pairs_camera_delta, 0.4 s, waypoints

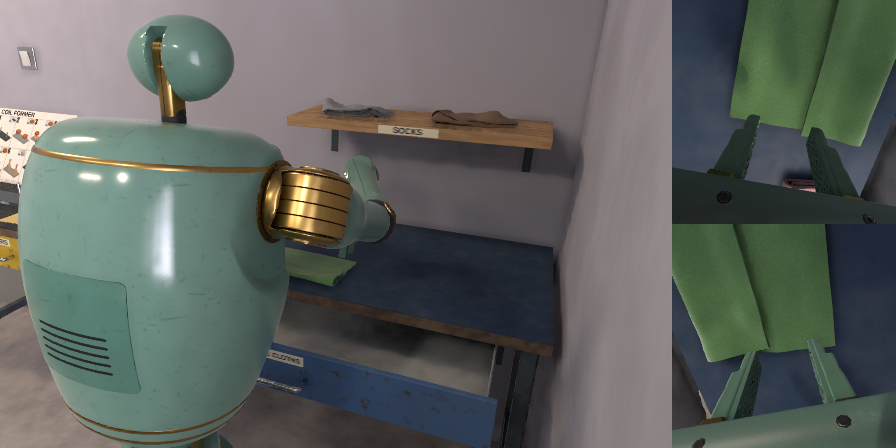R 29 71 1344, -17 95 26, 38 -18 91, 45. L -177 33 1427, 2 98 18, -37 18 -91, 45. Base. Camera 1390, 2 -93 -36

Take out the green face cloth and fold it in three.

R: position x=+3 y=+2 z=+15 rotation rx=+5.1 ry=+1.0 rz=-3.7 grip=+4 | L: position x=+11 y=+4 z=+13 rotation rx=+6.4 ry=+0.9 rz=-0.9 grip=+4
